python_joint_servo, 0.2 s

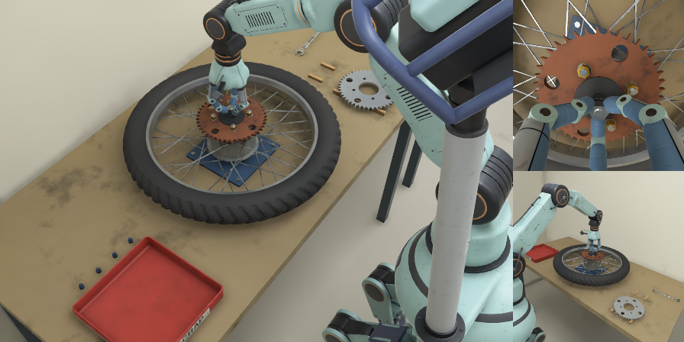R joints -6 29 79 -2 62 10, 551 54 160, 0 -1 -100, 100 -7 0, 13, tips 0 -14 146, 12 8 146, -13 7 146. Torso joints 194. Base. Camera -168 777 1083, 44 -49 -75, -76 -66 -1
arm.servo_j([-0.100, 0.509, 1.373, -0.031, 1.074, 0.180])
arm.gripper.move(0.013)
arm.move_thumb(0.000, -0.014, 0.146)
arm.move_index(0.012, 0.008, 0.146)
arm.move_middle(-0.013, 0.007, 0.146)
torso.move(0.194)
base.move(0.000, 0.000, 0.000)

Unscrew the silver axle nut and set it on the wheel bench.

arm.servo_j([-0.100, 0.506, 1.377, -0.029, 1.070, -0.319])
arm.gripper.move(0.000)
arm.move_thumb(0.000, 0.002, 0.138)
arm.move_index(-0.006, -0.004, 0.134)
arm.move_middle(0.005, -0.004, 0.134)
